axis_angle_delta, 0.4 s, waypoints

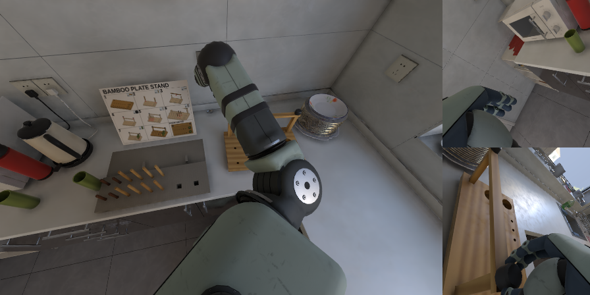R 417 -475 985, 0 0 -100, -100 -10 0, 20, tips 4 23 103, 21 55 105, 5 56 105, -9 34 51. L 411 455 1155, 1 0 -100, -82 -58 -1, 81, tips 13 10 103, 18 -89 104, 3 -89 105, -11 -90 102. Base. Head -48 56. Camera 102 -54 1502, 37 -41 -84, -74 -67 0

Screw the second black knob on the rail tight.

right position: 0.0 0.1 0.0; rotation: 0.01 0.00 -1.00 32.2; gripper: 0.0; thumb: 1.3 1.4 -0.3; index: -0.2 -0.6 -0.1; middle: 0.0 -0.7 -0.2; ring: 0.0 0.1 -0.3
left position: 0.0 0.1 0.0; rotation: -0.01 0.05 -1.00 0.3
base: 0.0 0.0 0.0
head: 0.1 0.0
